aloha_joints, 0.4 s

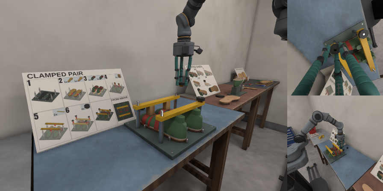R joints -45 65 45 85 -17 59 -138, 574 -35 195, 0 -1 -100, -97 -24 1, 34. Torso joints 837. Base. Camera 147 557 311, 76 -60 -26, -62 -79 0
[-0.789, 1.128, 0.784, 1.480, -0.291, 1.027, -2.412, 0.27, 0.837, 0.000, 0.000, 0.000]

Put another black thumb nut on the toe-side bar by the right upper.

[-0.736, 1.008, 0.772, 1.459, -0.287, 1.068, -2.723, 0.20, 0.837, 0.000, 0.000, 0.000]
